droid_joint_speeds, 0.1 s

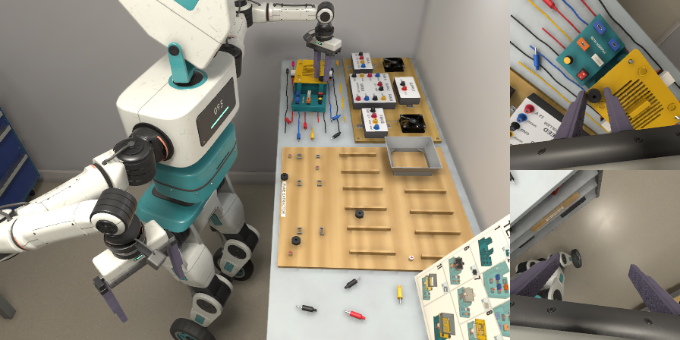R joints 82 112 -54 125 -70 111 -139, 219 -470 229, 0 0 -100, -40 -92 0, 128. L joints 82 111 -83 95 92 -90 55, 243 637 102, 0 0 -100, -94 33 1, 33. Torso joints 371. Base. Camera 640 -770 993, -33 64 -69, 91 41 -6

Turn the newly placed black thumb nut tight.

[0.00, 0.01, 0.00, 0.00, 0.00, 0.00, 0.00, 0.00, -0.10, 0.01, 0.06, 0.00, 0.04, 0.03, 1.65, 0.87, 0.000, 0.000, 0.000, 0.00]
